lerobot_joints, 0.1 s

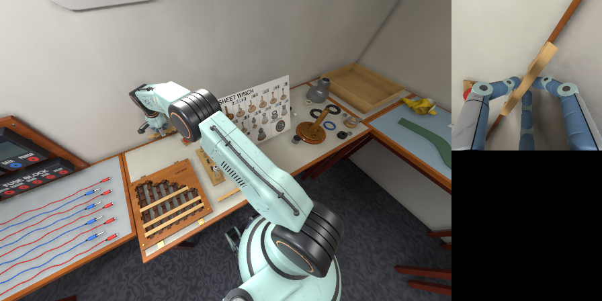R joints -19 57 51 -7 55 21, 670 218 73, 19 1 -98, 98 0 19, 19, tips 0 -20 146, 16 9 146, -12 8 146. Torso joints 276. Base. Camera 35 176 693, 48 -27 -83, -48 -88 0
{"j1.pos": -18.6, "j2.pos": 56.7, "j3.pos": 50.6, "j4.pos": -6.7, "j5.pos": 55.1, "j6.pos": 21.3, "grip.pos": 14, "thumb_x.pos": 0.0, "thumb_y.pos": -20.4, "thumb_z.pos": 146.4, "index_x.pos": 15.7, "index_y.pos": 9.0, "index_z.pos": 146.3, "middle_x.pos": -12.3, "middle_y.pos": 7.6, "middle_z.pos": 146.5, "t1.pos": 275.6, "forward.pos": 0.0, "left.pos": 0.0, "turn_left.pos": 0.0}

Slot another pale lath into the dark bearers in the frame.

{"j1.pos": -19.5, "j2.pos": 54.0, "j3.pos": 54.4, "j4.pos": -7.1, "j5.pos": 54.1, "j6.pos": 22.5, "grip.pos": 12, "thumb_x.pos": 0.0, "thumb_y.pos": -18.3, "thumb_z.pos": 145.6, "index_x.pos": 16.0, "index_y.pos": 8.0, "index_z.pos": 146.3, "middle_x.pos": -11.6, "middle_y.pos": 6.6, "middle_z.pos": 146.2, "t1.pos": 275.6, "forward.pos": 0.0, "left.pos": -0.1, "turn_left.pos": 0.0}
